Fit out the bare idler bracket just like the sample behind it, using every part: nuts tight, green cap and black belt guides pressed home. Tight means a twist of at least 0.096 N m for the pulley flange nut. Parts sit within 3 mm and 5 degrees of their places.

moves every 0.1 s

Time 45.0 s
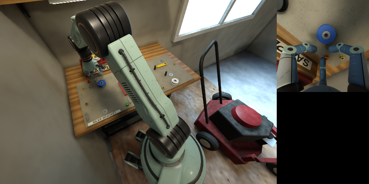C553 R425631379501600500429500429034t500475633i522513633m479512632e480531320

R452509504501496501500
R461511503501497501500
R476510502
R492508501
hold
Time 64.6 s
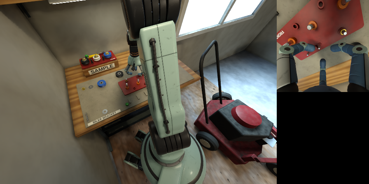C553 R497629388499600500424500565046t500469633i526515633m473515632e505517316

R524499515500542499500
R523499514500542500500
R521499514501541500500
R521499513501541500500
R520499513500541500500
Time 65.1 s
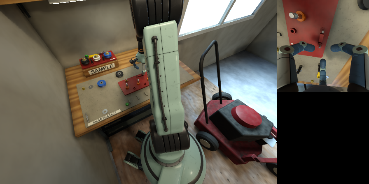C553 R509629396499600500492500600046t500469632i527515633m473516632e509519322

R519499513500540500500
R519499512500541499500
R519499512500541499500
R519499512500541500500
R519500512500541500500
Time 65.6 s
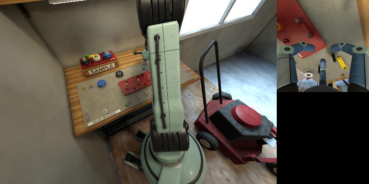C553 R520628402500600499564501577046t500469632i527515633m473516632e513522327

R519499512501541500500
R519499512501541500500
R519498512500540500500
R520499513500541500500
R520500513500541499500
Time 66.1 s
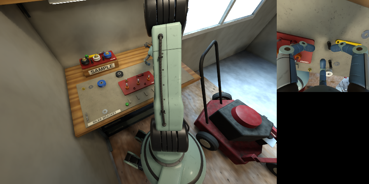C553 R530628409499600500599501510046t500469632i527515633m473516632e517525332

R521499513500541499500
R521499513501540500500
R523500514501541500500
R525501515500542500500
R527505517500542500500
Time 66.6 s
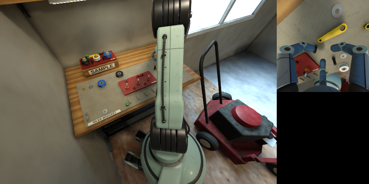C553 R543628417499600500578500437046t500469632i527515633m473516632e524529339

R526510518500540499500
R522519514500534499500
R515525509501527500500
R507519505501516500500
R502510502
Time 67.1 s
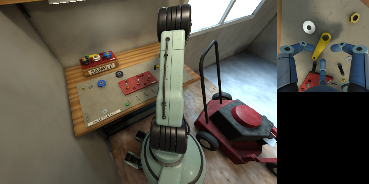C553 R552637422500600500539500408046t500469632i527515633m473516632e529537347

hold
R500501499
hold
R500500500
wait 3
R500504500
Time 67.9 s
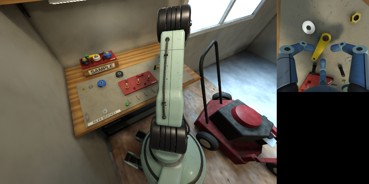C553 R552638422500600500540500408046t500469632i527515633m473516632e529538347

R500509500
R500511501
R500511501t500504500i497498500m503498500
R500509500t500502500i497498499m503498499
R500507500t500503500i498499500m503498500
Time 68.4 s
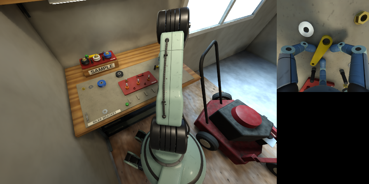C553 R552643422500600500540500408042t500471632i525514632m475515632e530540349

R500504500t500502499i495497498m505497498
Rt500506498i491495497m509495497
Rt500508496i487493494m512493494
Rt500508497
Rt500508498i493494497m507495497
